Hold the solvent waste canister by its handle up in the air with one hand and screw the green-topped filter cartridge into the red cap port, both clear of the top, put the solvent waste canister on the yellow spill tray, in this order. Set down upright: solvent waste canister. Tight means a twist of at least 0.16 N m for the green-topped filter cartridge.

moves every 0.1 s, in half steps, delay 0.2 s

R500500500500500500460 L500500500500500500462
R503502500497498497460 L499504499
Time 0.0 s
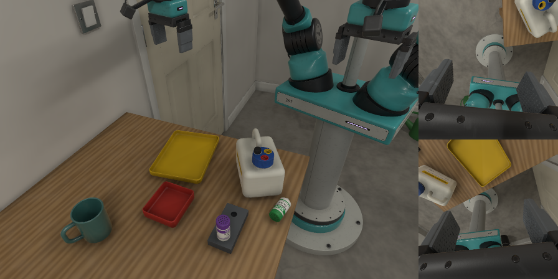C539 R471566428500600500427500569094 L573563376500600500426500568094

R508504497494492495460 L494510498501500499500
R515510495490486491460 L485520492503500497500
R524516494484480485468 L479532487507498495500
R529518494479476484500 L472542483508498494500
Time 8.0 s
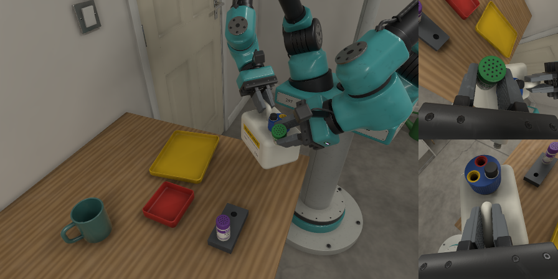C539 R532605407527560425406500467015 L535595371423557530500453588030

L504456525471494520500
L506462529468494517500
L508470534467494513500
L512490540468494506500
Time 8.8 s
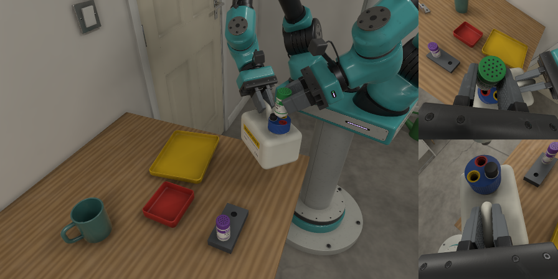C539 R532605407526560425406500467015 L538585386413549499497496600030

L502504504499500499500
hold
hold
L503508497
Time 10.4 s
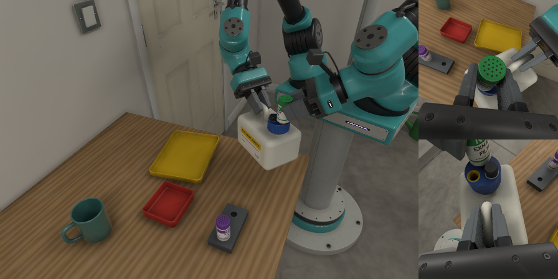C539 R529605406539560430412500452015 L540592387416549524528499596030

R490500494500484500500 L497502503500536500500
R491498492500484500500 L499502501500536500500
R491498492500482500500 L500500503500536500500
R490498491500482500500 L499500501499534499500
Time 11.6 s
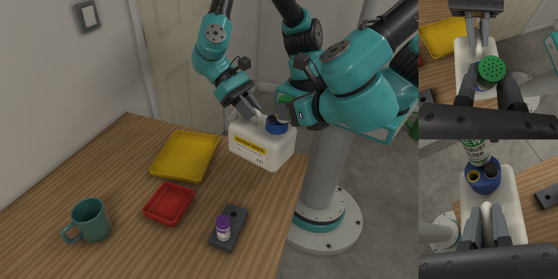C539 R523605401562560450438499422015 L540592387458550576587500549030

R498500496501500499500
hold
L500500503
R499498499500502500500 L500500503500500500515
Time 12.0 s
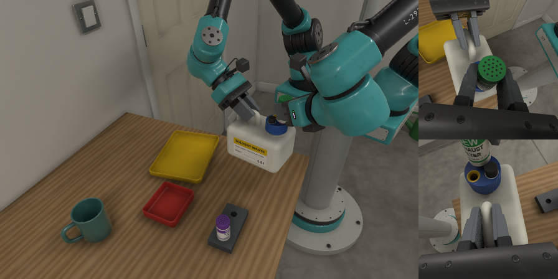C539 R523605400564560452440500420015 L540592387461550578589500545030

hold
hold
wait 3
L499500501
hold
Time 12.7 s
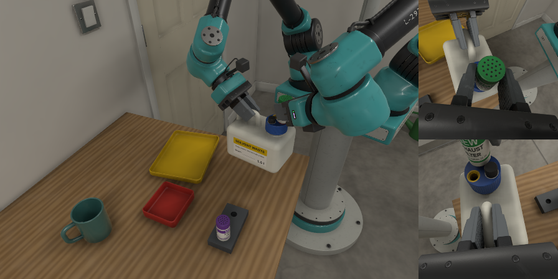C539 R523605400563560452439500420015 L540592387461550578589500545043

L499500501497500500508
L500500500491500498500
L500498500483500493500
L499498501474500487500
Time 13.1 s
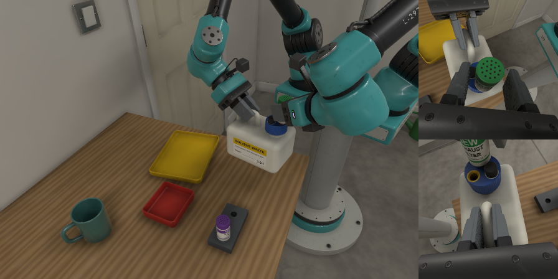C539 R523605400563560452439500421015 L540592387462552576589500545053

L499498501469500483500
L500498500466500484500
L500498500465500482500
L500496500465500482500
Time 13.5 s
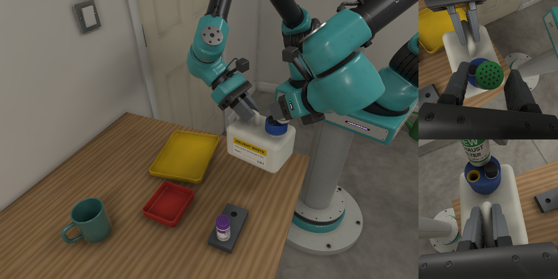C539 R523605400563560452439500421015 L540592387468569565589500545053

R500500500 L500496500466500484500
L500496500465500485500
L500496500464500484500
L501496499465500482500
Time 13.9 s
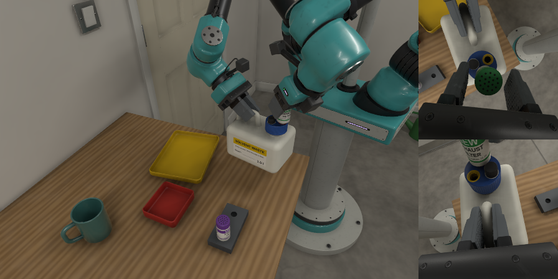C539 R523605400563560452439500421015 L540591387478587544589500545053

L501496499465500482500
L500496500466500484500
L500496500468500485500
L501494499471500485500
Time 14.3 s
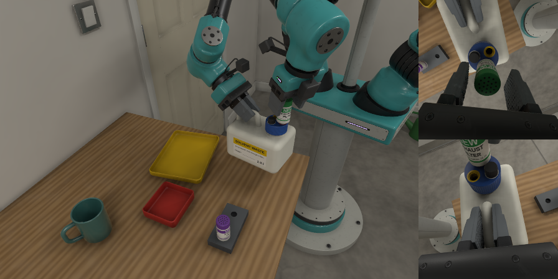C539 R523605400563560452439500421015 L540590387492598517589500545053

L500496500478492489500
L500498500488456492500
L500500500497418497500
L500500500500400500500
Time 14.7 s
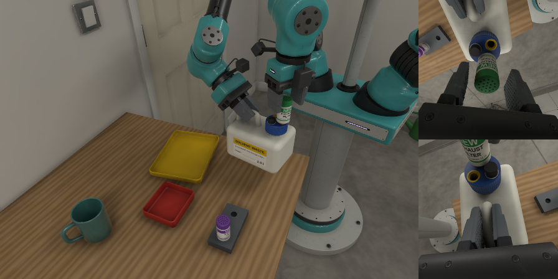C539 R523605400563560452439500421015 L540589387500600501586500552053

L501500499500396500500
L501500499500396500500
L500500500500398500500
L500500500500396500500
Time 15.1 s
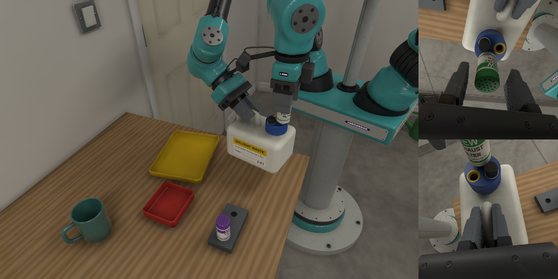C539 R523605400563560452439500421015 L540589387500600500528500596053

L500500500500396500500
L500500500500394500500
L500500500500396500500
L500500500500396500500
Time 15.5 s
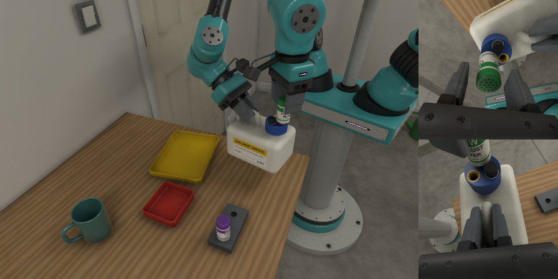C539 R523605400563560452439500421015 L540589387500600500451500587053

L500500500500396500500
L500500500500396500500
L500500500500396500500
L500500500500396500500
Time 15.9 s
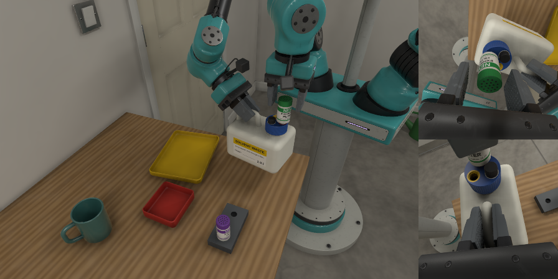C539 R523605400563560452439500421015 L540589387500600500401500516053

L500500500500396500500
L500500500500396500500
L500500500500396500500
L500500500500396500500
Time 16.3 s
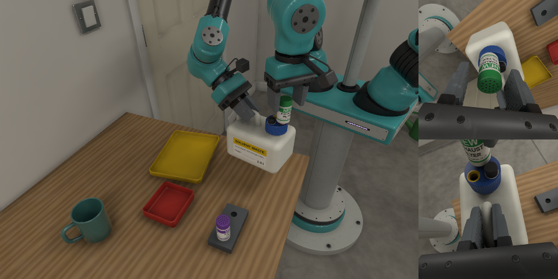C539 R523605400563560452439500421015 L540589387500600500420500441053

L500500500500396500500
L500500500500404500500
L500500500500440500500
hold
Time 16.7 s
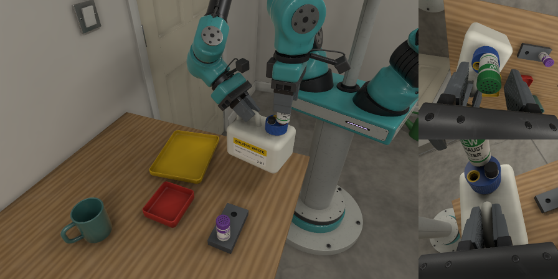C539 R523605400563560452439500421015 L540589387500600501476501403053

hold
hold
L499500499500500500493
hold
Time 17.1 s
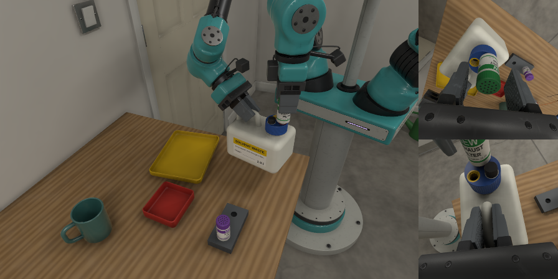C539 R523605400563560452439500421015 L540589387500600501493501400053

L499500499500500500493
L500500500500500500493
L500500500500500500493
L500500500500500500493
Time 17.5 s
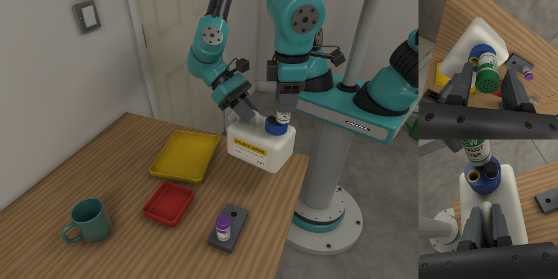C539 R523605400563560452439500421015 L540589387500600501493501400036

L500500500500500500493
L500500500500500500493
hold
L500500500500508500493
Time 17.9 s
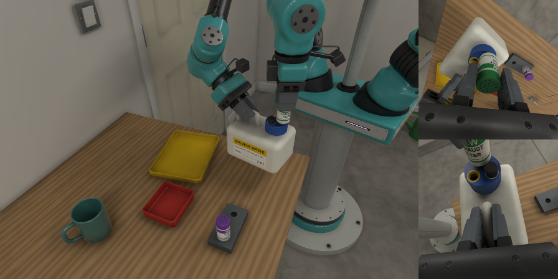C539 R523605400563560451439500421015 L540589387500600501493501400031

L500500500500544500504
L500500500500582500500
L500502500500600500500
L500502500500604500500
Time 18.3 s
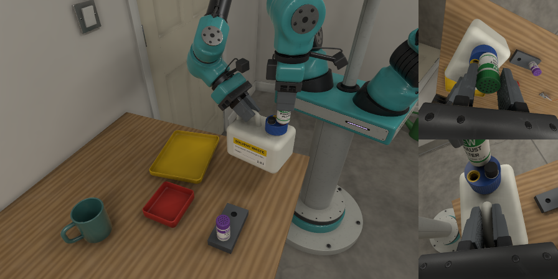C539 R523605400563560451439500421015 L540589387500600500452500412031

L500500500500602500500
L500500500500604500500
L500500500500604500500
L500500500500602500500
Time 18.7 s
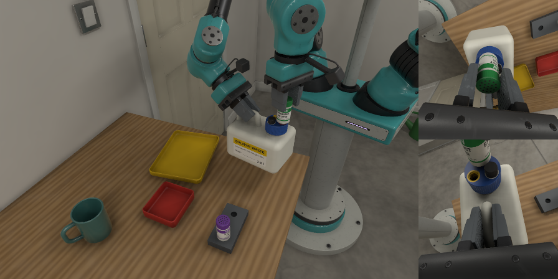C539 R523605400563560451439500420015 L540589387500600500407500463031

L500500500500604500500
L500502500500602500500
L500502500500604500500
L500500500500602500500
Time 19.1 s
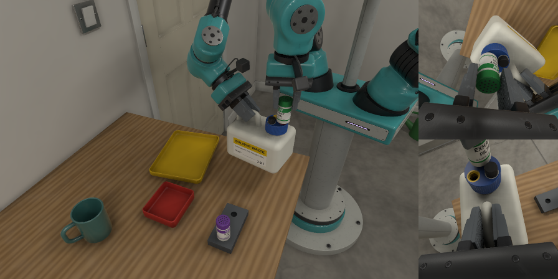C539 R523605400563561452439499420015 L540589387500600500408500539031

R500498500 L501500501500604500500
L501500501500604500500
R500498500500502497500 L500500500500602500500
L500500500500604500500
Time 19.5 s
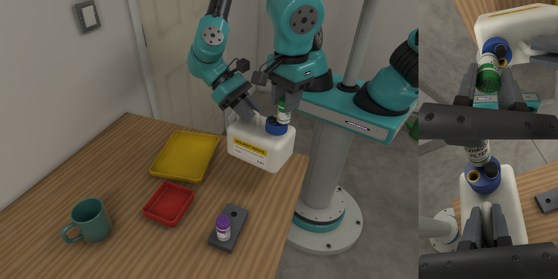C539 R523605400563561452440499420015 L540589387500600500463500593031

L500500500500602500500
L501502499501602501500
L501502499501604501500
L501500499500604500500
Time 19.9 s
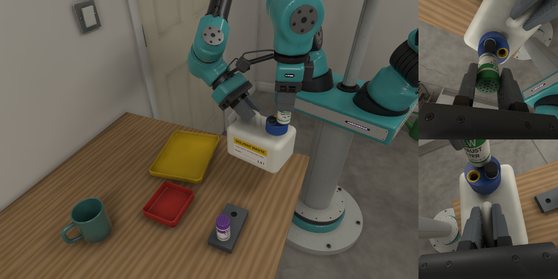C539 R523605400563561452439500421015 L540589387500600500540500592031

L500500500500604500500
L500500500500604500500
L500500500500602500500
L500500500500604500500
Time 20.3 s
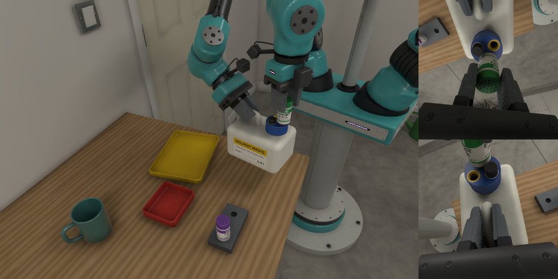C539 R523605400563561451439500421015 L540589387500600500593500537031

L501502499500604500500
L501502499500604500500
L500500500500604500500
L500500500500604500500
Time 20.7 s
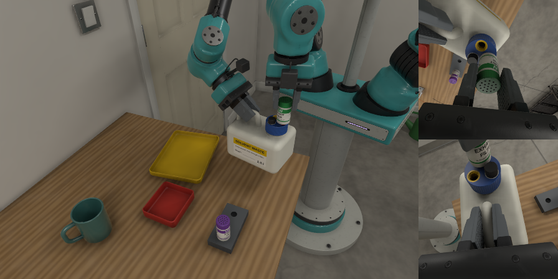C539 R523605400563561451439500421015 L540589387500600500592500460031

L500502500500602500500
L500502500500580500500
L500500500500544500511
L500500500500516500500
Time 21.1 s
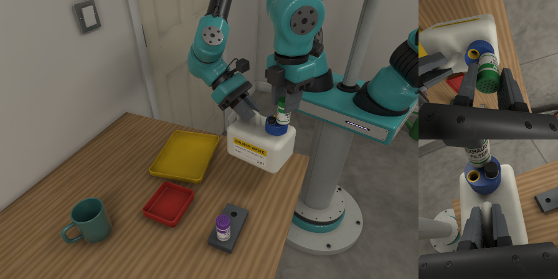C539 R523605400563560451439500421015 L540589387500600500543500410031

hold
hold
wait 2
L500500500500456500500
L500500500500412500500
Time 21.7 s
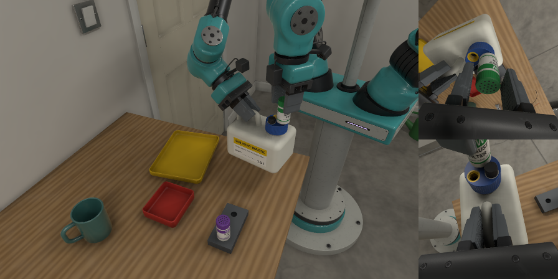C539 R523605400563560451439500421015 L540589387500600500536500407042

L500500500499398501500
L500500500499396501500
L500500500500396500500
L500500500501396499500
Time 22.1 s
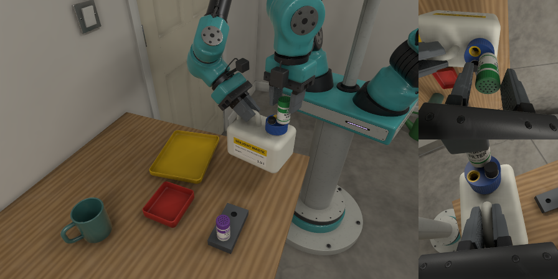C539 R523605400563560451439500421015 L540590387500600500584500445042

L500500500500398500500
L500500500500398500500
L500500500500396500500
L500500500500396500500
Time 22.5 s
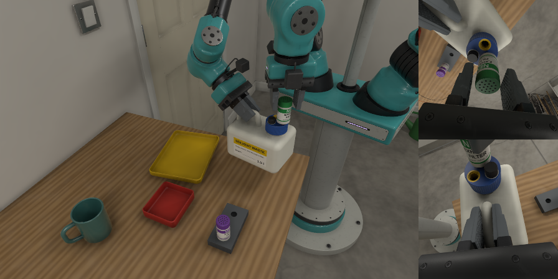C539 R523605400563560451439500421015 L540590387500600500598500521042

L500500500500396500500
L500500500500396500500
L500500500500396500500
L500500500500396500500
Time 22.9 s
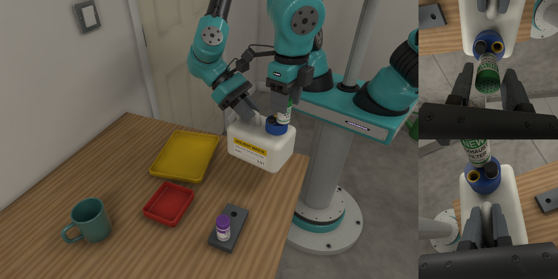C539 R523605400563560451439500421015 L540590387500600500553500585042

L500500500500396500500
L500500500500396500500
L500500500500396500500
L500500500500396500500
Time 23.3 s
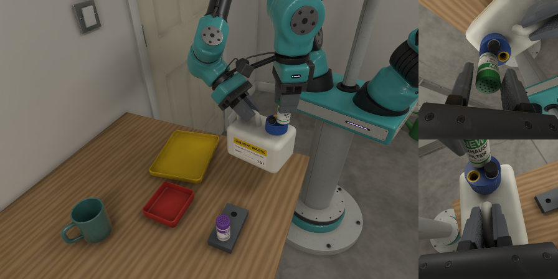C539 R523605400563560451439500421015 L540590387500600500477500597042

L500500500500396500500
L500500500500396500500
L500500500500396500500
L500500500500396500500
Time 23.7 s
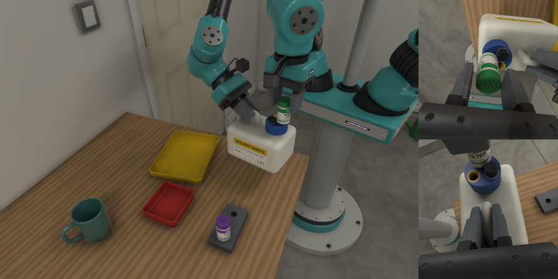C539 R523605400563560451439500421015 L540590387500600500414500551042

L500500500500396500500
L500500500500396500500
L500500500499396501500
L500500500499396501500
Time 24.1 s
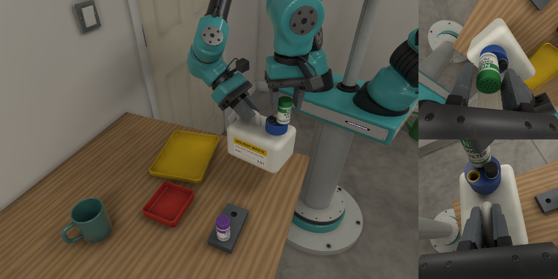C539 R523605400563560451439500421015 L540589387500600500403500475042

L500500500500394500500
L500500500500396500500
L500500500500398500500
L500500500500424500500
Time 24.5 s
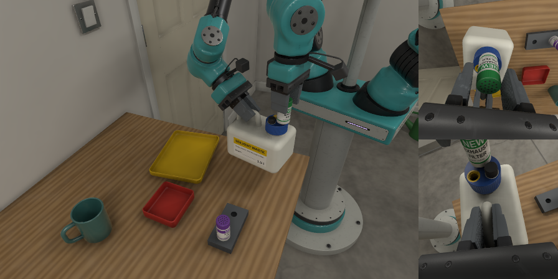C539 R523605400563560451439500421015 L540590387500600500451500413042

L500500500500466500500
hold
hold
L500500500500502500493
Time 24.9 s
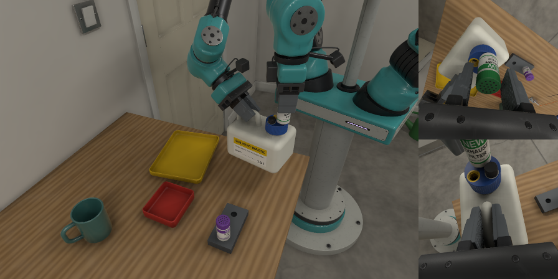C539 R523605400563560451439500421015 L540590387500600500494500400042

hold
L500500500500500500493
hold
L500500500500500500493
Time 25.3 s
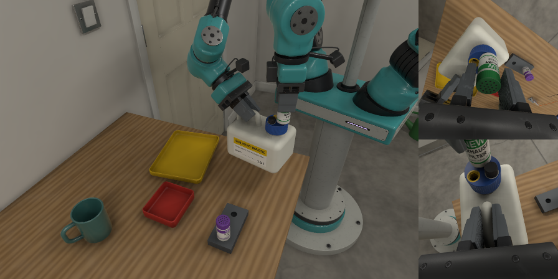C539 R523605400563560451439500421015 L540589387500600500493500400031

hold
L500500500500510500493
L500500500500548500504
L500500500500586500500
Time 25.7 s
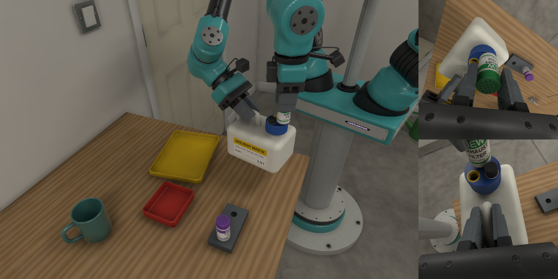C539 R523605400563560451439500421015 L540589387500600500492500400031

L500500500500600500500
L500500500500604500500
L500500500500604500500
L500500500500602500500
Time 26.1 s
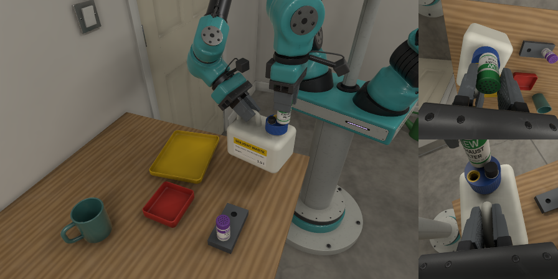C539 R523605400563560451439500421015 L540590387500600500435500424031

L500502500500602500500
L500502500500604500500
L500500500500602500500
L500500500500602500500
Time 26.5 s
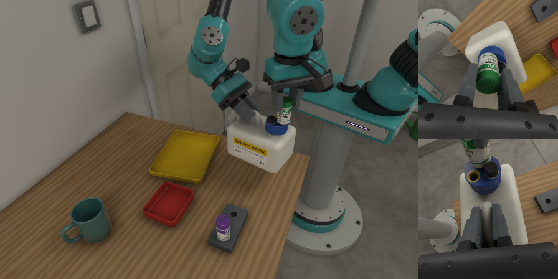C539 R523605400563560451439500421015 L540590387500600500400500493031

L500500500500604500500
L500500500499604501500
L500500500499604501500
L500500500500604500500
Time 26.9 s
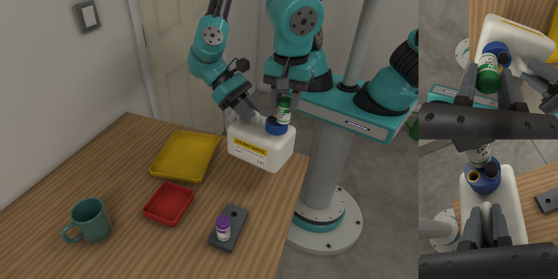C539 R523605400563560451439500421015 L540590387501600500425500566031

L500500500500604500500
L500500500500602500500
L501500499500602500500
L501500499500604500500
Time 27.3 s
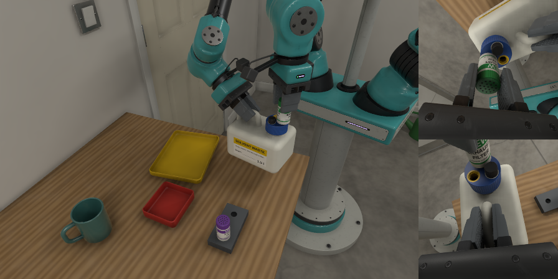C539 R523605400563560451439500421015 L540590387500600500494500600031

L500500500500604500500
L500500500500602500500
L500500500500602500500
L501500499500604500500
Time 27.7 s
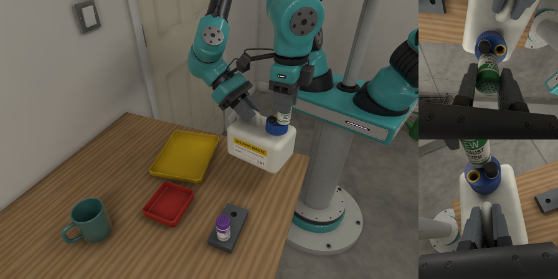C539 R523605400563560451439500421015 L540590387500600500566500575031

L501500499500604500500
L500500500500604500500
L500500500500602500500
L500500500501604501500
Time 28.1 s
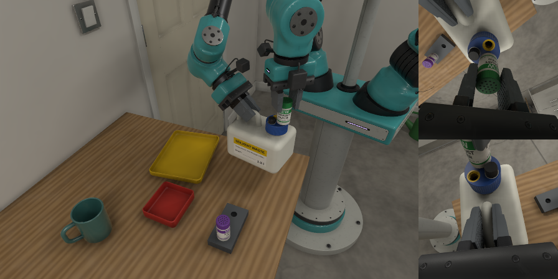C539 R523605400563560451439500421015 L540590387501600500600499506031

L501500499501602501500
L500500500499602501500
L500500500499602501500
L500500500500578500500
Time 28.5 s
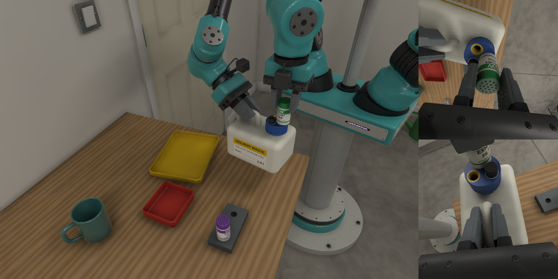C539 R523605400563560451439500421015 L540590387500600500575500434031

L500500500500540500511
L500500500500514500500
hold
hold
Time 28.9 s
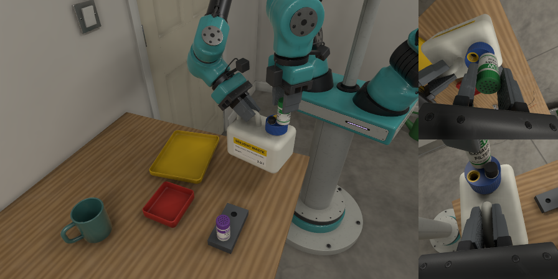C539 R523605400563560451439500421015 L540590387500600500536500407042

hold
hold
L500500500500456500500
L500500500500412500500
L500500500500398500500
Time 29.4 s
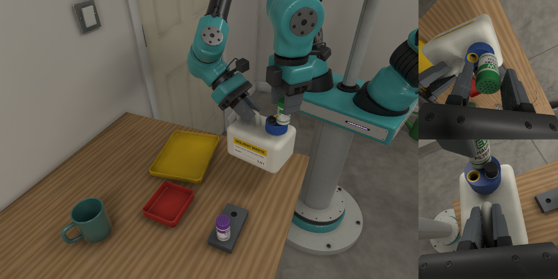C539 R523605400563560451439500421015 L540590387500600500548500412042

L500500500500396500500
L500500500499396501500
L500500500499396501500
L500500500500396500500
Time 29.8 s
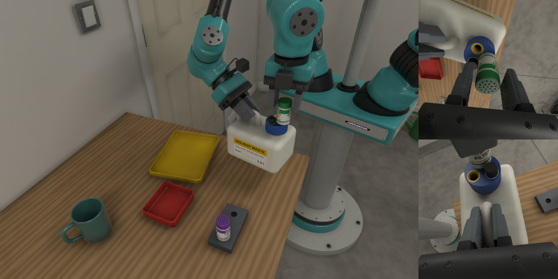C539 R523605400563560451439500421015 L540590387500600500596500472042

L500500500500396500500
L500500500500398500500
L500500500500398500500
L500500500500396500500
